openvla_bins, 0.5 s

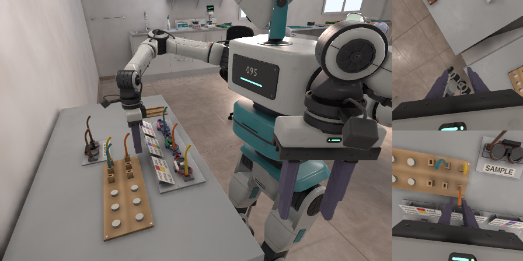R -218 63 880, 1 88 47, -34 -44 83, 27. L 184 134 396, 3 88 48, -100 0 6, 60. Base. Camera 534, -3 -88 -48

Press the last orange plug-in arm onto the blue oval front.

95 144 122 127 129 130 53 128 128 128 128 128 128 119 128 128 128
